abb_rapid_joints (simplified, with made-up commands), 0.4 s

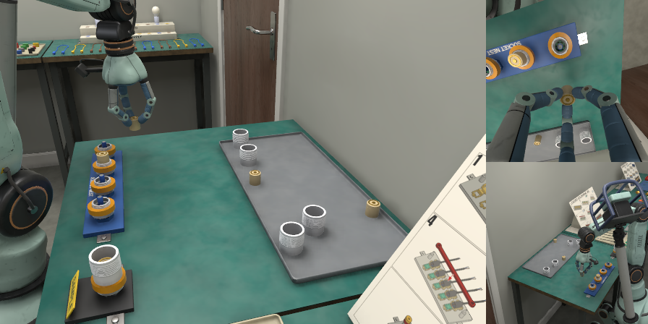R joints -53 -22 122 -13 69 11, 219 202 111, 4 4 -100, 70 71 6, 18, tips 0 -16 146, 15 9 146, -16 9 146. Torso joints 23. Base. Camera 237 -691 444, 23 86 -46, 97 -26 0
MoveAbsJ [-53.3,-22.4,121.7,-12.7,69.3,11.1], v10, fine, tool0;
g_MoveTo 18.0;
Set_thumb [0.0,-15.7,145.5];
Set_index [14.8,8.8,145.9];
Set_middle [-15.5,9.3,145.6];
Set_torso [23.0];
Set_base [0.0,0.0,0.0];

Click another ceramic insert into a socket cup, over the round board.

MoveAbsJ [-65.9,-26.2,127.9,-14.1,69.8,15.4], v200, fine, tool0;
g_MoveTo 3.4;
Set_thumb [0.0,5.1,133.7];
Set_index [-12.3,-7.0,126.9];
Set_middle [12.3,-4.9,126.6];
Set_base [-0.1,0.1,0.0];
